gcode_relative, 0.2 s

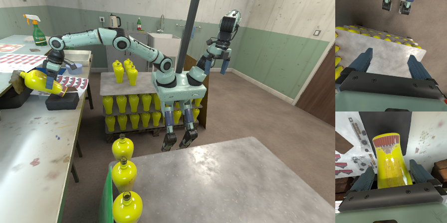R -18 -833 144, -1 -36 -93, 100 -3 0, 94. L 297 -15 296, 0 0 -100, 0 100 0, 94. Camera 955 -576 544, -76 36 -54, 37 92 11

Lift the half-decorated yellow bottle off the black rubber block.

T1 G91 G1 X0.3 Y-5.5 Z-8.0
